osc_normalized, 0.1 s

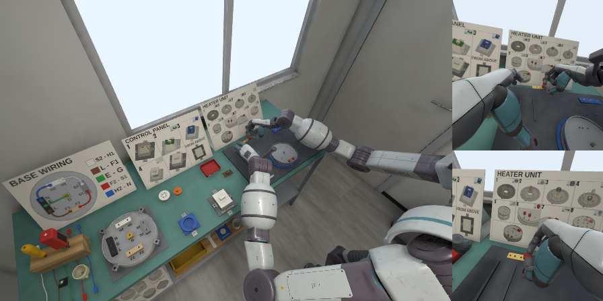R 850 32 82, 1 50 -87, 100 0 1, 1, tips 24 41 133, 27 70 135, 9 55 83. L 712 124 130, 16 -62 -77, -97 -25 0, 119, tips 21 41 132, 30 -157 133, 6 -158 134. Base. Camera 242 690 1034, 49 -39 -78, -58 -81 3

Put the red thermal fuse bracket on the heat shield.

[-0.099, -0.101, 0.002, -0.001, 0.000, -0.005, 1.00, 0.000, 0.000, 0.000, 0.000, 0.000, 0.000, 0.000, 0.000, -0.008, 0.000, 0.000, 0.000, 0.000, 0.000, 0.000, -0.99, 0.000, 0.000, 0.000, 0.000, 0.000, 0.000, 0.000, 0.000, 0.000, 0.000, 0.000, 0.000]
